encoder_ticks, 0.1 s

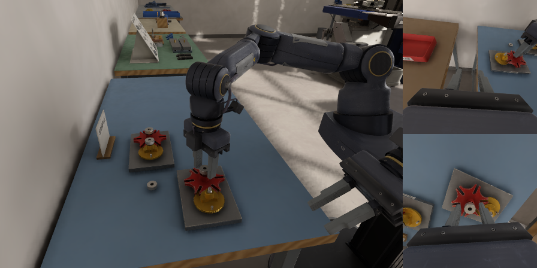R joints 12 76 61 60 103 -87 -160, 610 -79 77, 0 0 -100, -38 92 0, 42. L joints -12 28 -7 138 15 -40 156, 476 159 139, 81 -9 -58, -10 -99 1, 38. Torso joints 512. Camera 759 355 465, -26 -81 -53, -96 29 2
2179,2910,2741,2729,3218,1058,233,42,1909,2362,1965,3618,2213,1591,3818,38,512

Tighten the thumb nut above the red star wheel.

2178,2910,2740,2728,3219,1057,238,19,1909,2363,1965,3618,2213,1591,3818,38,512
